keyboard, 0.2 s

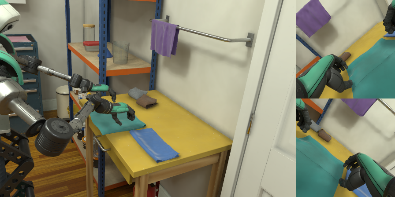R -71 599 1161, 33 91 26, 73 -42 55, 38, tips 15 20 124, 21 73 125, 4 73 125, -13 74 122, -27 76 109. L -175 598 1366, 40 90 16, -84 43 -32, 39, tips 15 -20 124, 21 -74 126, 4 -74 125, -12 -74 122, -28 -76 109. Base. Camera 1515, 3 38 92, 100 -7 0

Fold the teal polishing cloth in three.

R> a3 r2 s1 l1 L> a4 r2 s1 l1
